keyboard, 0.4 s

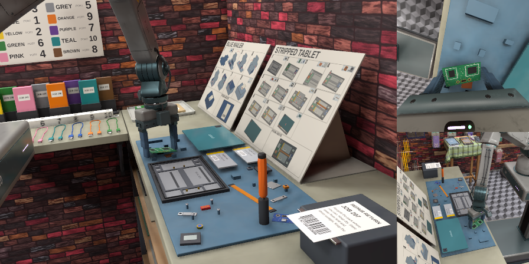R -131 340 1036, 0 100 0, 81 0 59, 78. Base. Camera 359, -2 28 96, 100 8 0

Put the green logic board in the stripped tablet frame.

> d1 r4 s2 z15
